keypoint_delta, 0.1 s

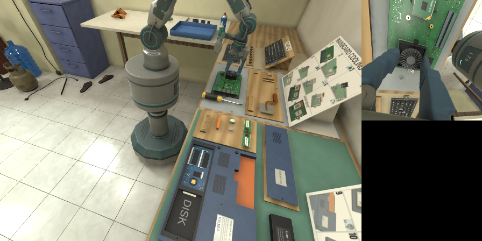R 279 482 872, -14 99 8, -94 -15 31, 50. Base. Camera 1360, 1 72 70, 100 -2 0

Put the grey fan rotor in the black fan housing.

R499503500495500500504501497 B500500500
